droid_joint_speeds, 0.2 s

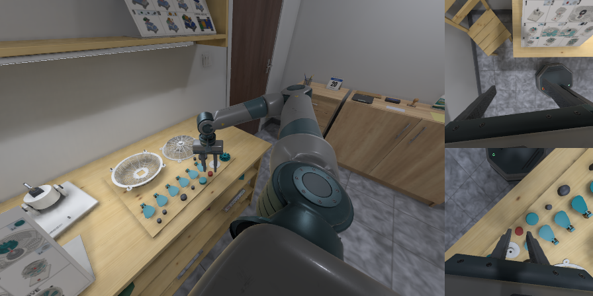R joints 98 80 -111 125 -97 78 -77, 430 -444 55, 0 0 -100, 84 54 0, 41. L joints 14 116 5 110 121 -98 21, 378 532 386, 0 0 -100, 0 -100 0, 128. Torso joints 672. Base. Head -56 40. Camera 101 -70 607, 43 -63 -64, -83 -56 0

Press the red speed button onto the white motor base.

[-0.14, -0.03, -0.04, -0.04, -0.12, -0.14, 0.03, 0.68, 0.00, 0.00, 0.00, 0.00, 0.00, 0.00, 0.00, 0.00, 0.000, 0.000, 0.000, 0.00, 0.00, 0.00]
